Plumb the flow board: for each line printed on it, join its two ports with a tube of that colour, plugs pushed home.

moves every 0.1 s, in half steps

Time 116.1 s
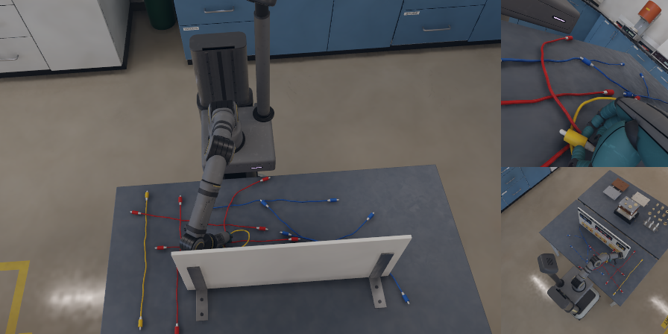C557 R463890418493599513590500543003t515527590i515549591m505537562e467807462

Rt502515492i504484491
R498498500i503486492m500500497
R498484500m500500497
R498466500i503486492
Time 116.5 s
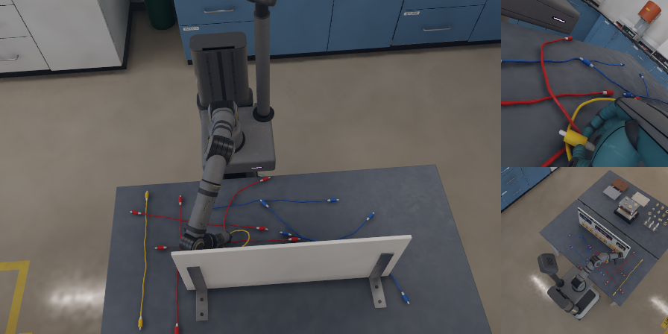C557 R463889418493599513590500543002t515528590i515548591m505537558e467807462

R500434500t502515493m500500497
R500414500
R500424502
Ri503485491m500500498
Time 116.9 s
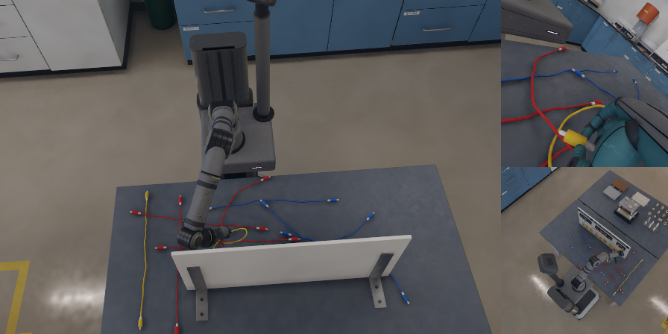C557 R463878418493599513590500543002t515528590i515548592m505537555e467801465

hold
hold
Rm500501498
hold
R498496498500502500500
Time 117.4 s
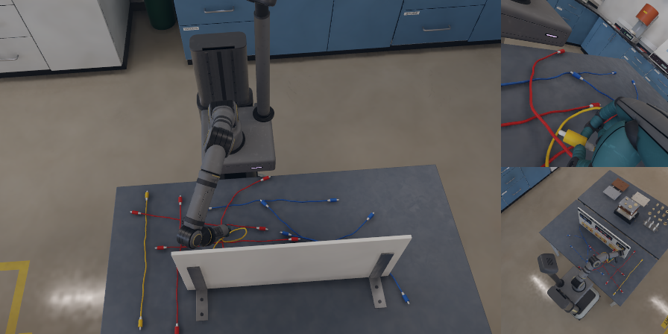C557 R463877418493599513590500543002t515528590i516548592m505538553e467800466

R492478500502514500500
R486456501504528502500e499478514
R478432501506546504500
R472416499510558506500
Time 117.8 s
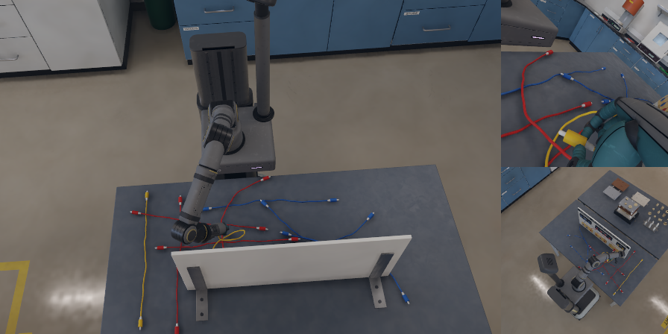C557 R461870418494599516596501528002t515528590i516548592m505538552e467798468

R468410497510568506500
R466410493512572505500
R468414489512574505500
R469420485512574503500
